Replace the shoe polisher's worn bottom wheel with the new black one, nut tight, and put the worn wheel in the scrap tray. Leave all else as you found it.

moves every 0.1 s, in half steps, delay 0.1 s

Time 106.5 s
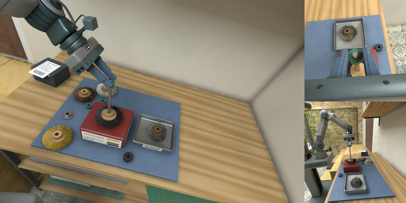C544 R486582346574567490486500401025e404501286

R498584501
R500596500
R500600500e471550570
R500598500e472554569
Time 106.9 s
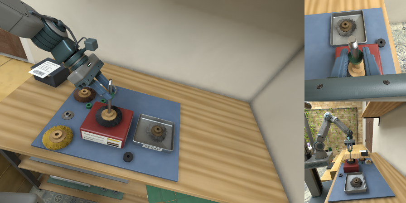C544 R486598347574567489486500401025e399508297

R499578498e480546555
R499554498e488532538
R500526500e495516519
R500508500e500506504
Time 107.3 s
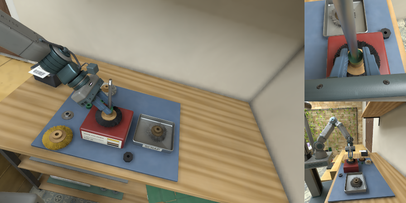C544 R486615347574567489486500401025e395517309

Re502500499
hold
R500500500498500501519
hold
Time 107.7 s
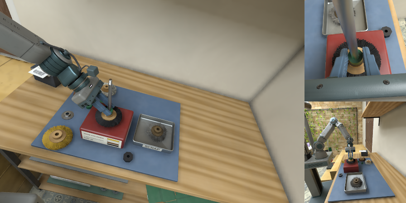C544 R486616347574567490486500401025e395518309

R500500500500500500500
hold
R500498500
R500486500
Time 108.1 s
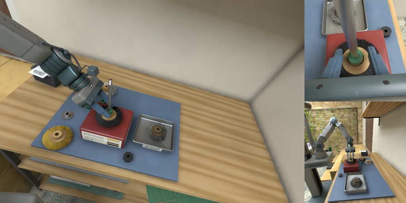C544 R486617347574567489486500401044e395518309

R497474502500502500506
R479474504500512500500
R456484509500524500500
R428492524500530500500
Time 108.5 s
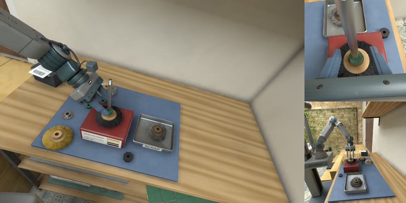C544 R483612347573567485480500402050e395516307

R411496539500530500500
R413510554499526498500
R427526569499522498500e473560552
R450542583500516500500e485574566
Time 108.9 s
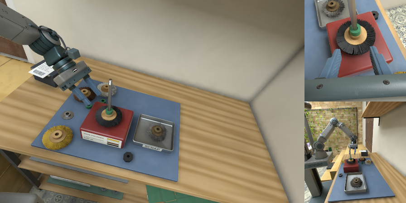C544 R468612355569567472463500407050e391520310

R470550592501512502500e499580571
R486558591500508500500
R488564587500506500500
R472568576500506500500
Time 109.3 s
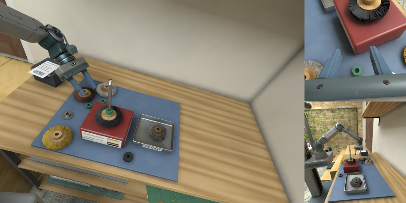C544 R460622373566567465453500411050e390537325

R455566563501506502500
R450554548
R457542534502502499500
R476532518
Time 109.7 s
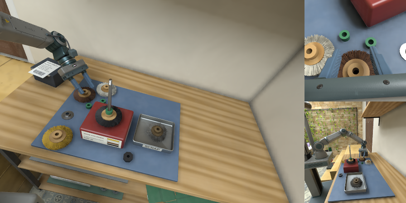C544 R452635387564567462450499413050e392554335

R492526505
R500514500
R502506499
hold
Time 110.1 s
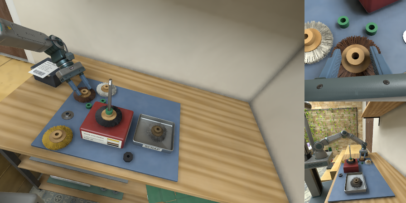C544 R448641389564567462449500414050e391560337

hold
R502498499500500500460
R500498500500500500460
R500500500500500500460
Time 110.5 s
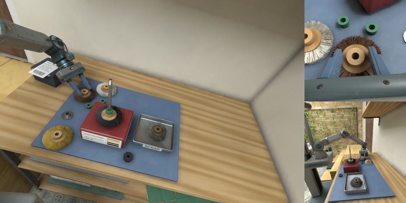C544 R448641389564567463449500414031e391559337

R500500500500500500490
R500500500500500500490
R500500500500500500490
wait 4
R500486500
R501470497500498500500
R502444487500492500500
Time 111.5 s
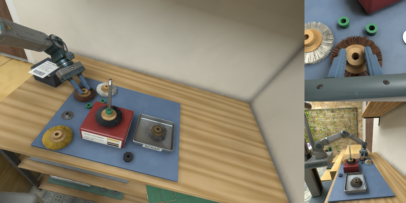C544 R448638389564567463450500413031e391557336

R501422476500486500500
R500408462500484500500e475410445
R502404454500484500500e477408437
R505404452500484500500e486410431
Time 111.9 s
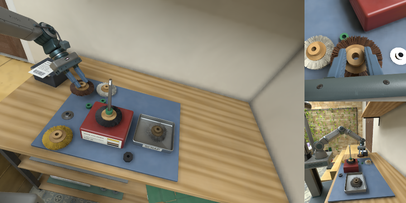C544 R449623383568567469458500409031e388544329

R508404453498486501500e496412429
R512404450498486501500
R514404451499488498500
R518406449499490498500
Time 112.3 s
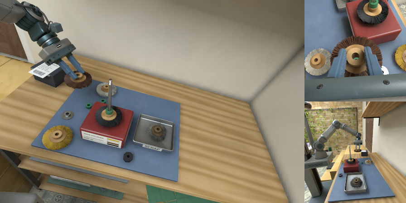C544 R451600372571567478470500405031e387521309

R523408450500490500500
R530410450500490500500
R536410452500490500500
R544414454499492498500e542452427
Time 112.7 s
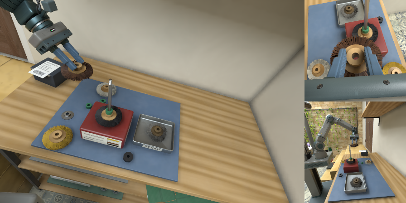C544 R456583362572567483476500403031e392510296

R556422454499494498500e545458432
R571436458500494500500e550466443
R585452466500492500500
R592480474500492500500
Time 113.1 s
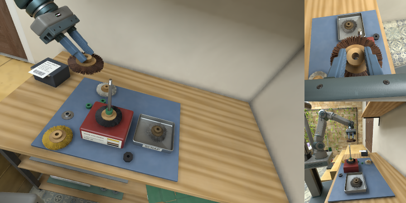C544 R469568353573567486481500402031e402500282

R590506477499494498500
R565522479
R538524481500498500500
R516516488
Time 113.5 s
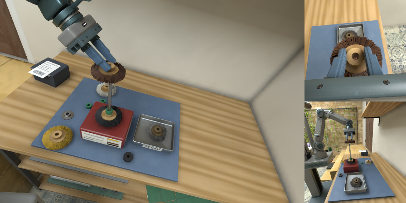C544 R485569347574567489485500401031e409498279

R504506495
hold
hold
R500516500
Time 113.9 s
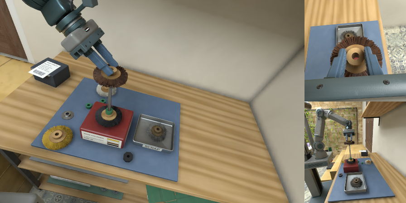C544 R486570346573567489485500401031e410498278

R500530500
R500536500
R499532498
R500520500
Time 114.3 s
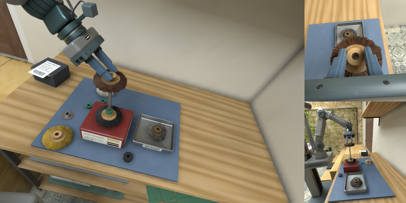C544 R486577346573567489485500401031e408499282

hold
hold
hold
R500524500
R500552500
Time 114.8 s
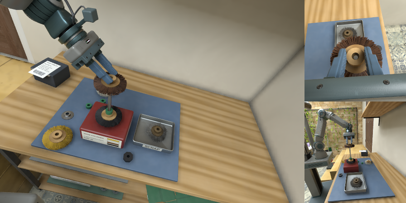C544 R486578346573567489485500401031e408500282

R500576500e473524547
R499586498e469532557
R497590499
R498588501
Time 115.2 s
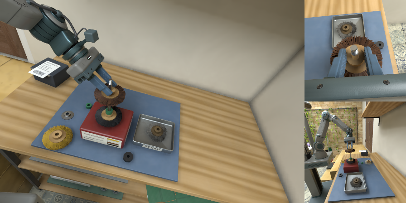C544 R486592346574567489485500401031e403504292

R502570499
R500548500
R499522498
R499506498
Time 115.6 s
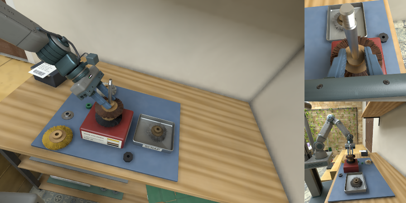C544 R486608347574567489485500401031e399511302

hold
hold
R500500500500500500519
hold
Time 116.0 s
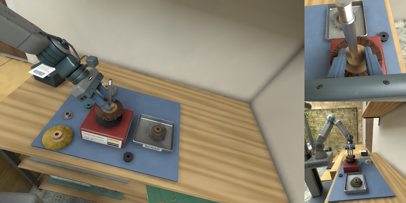C544 R486608347574567489486500401031e399512303

hold
hold
R500498500
R500488500
R497476502500500500494
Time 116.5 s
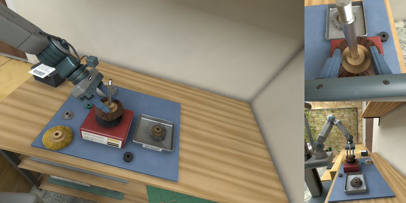C544 R486608347574567489486500401050e399512303

R480472505
R461476513
R437488523
R421502532
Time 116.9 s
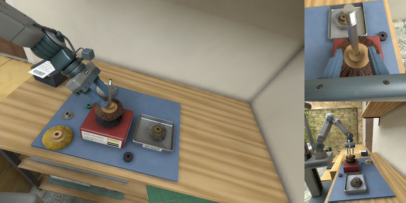C544 R482603348573567489486500401044e399509298

R419524543
R429544549e456542539
R447562554
R461574559
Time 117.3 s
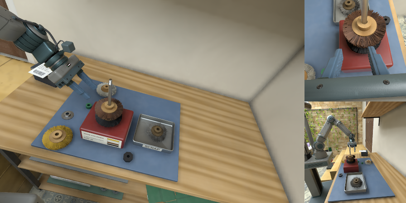C544 R466608357574567489486500401044e391513302

R480580559
R493584556
R498588546
R497590533
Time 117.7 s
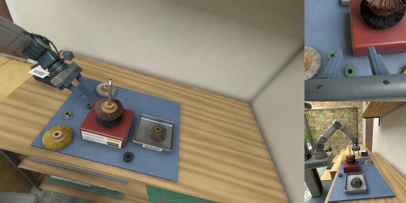C544 R460624369574567489486500401044e387528316

R492580517
R488566503
R491546496
R496530498
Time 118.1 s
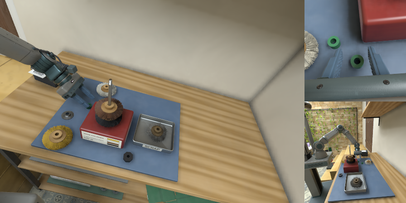C544 R459641374574567489486500401044e385540325

R498514501
R500506500
hold
hold
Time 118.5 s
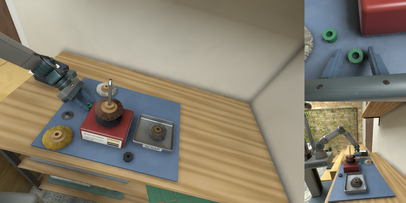C544 R458646373574567489486500401044e385543326

R500498500500500500460
R500498500500500500460
R500500500500500500467
hold
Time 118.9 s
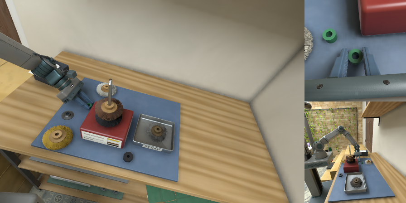C544 R458645373573567489486500401025e385543326

hold
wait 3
R500486500
R500468500e497480488
R503440498e501462476
